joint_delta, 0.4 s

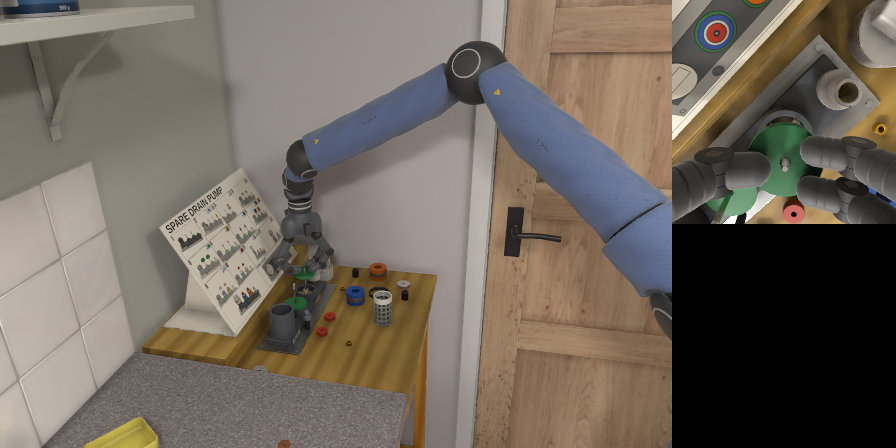R joints -30 131 -18 76 -40 45 -94, 634 -922 95, 1 0 -100, -95 -31 -1, 18, tips 0 -21 158, 15 20 159, -15 20 159. Torso joints 590. Base. Camera 701 365 795, -11 -91 -40, -99 14 -4

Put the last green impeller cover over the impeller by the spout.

R477483512502515478510503t500498501i500501502m500501502 B500500500
